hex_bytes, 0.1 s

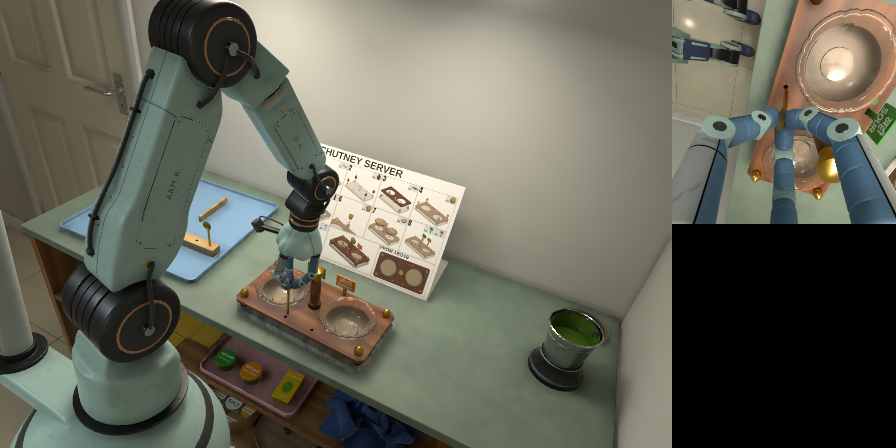R -44 685 776, -14 99 -3, 67 11 73, 3, tips 0 -12 146, 7 4 145, -7 4 146. Base. Camera 831, 4 56 83, 100 -7 0

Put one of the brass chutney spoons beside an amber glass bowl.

8077E981D800800800FFF800800800800800800800800800800800800
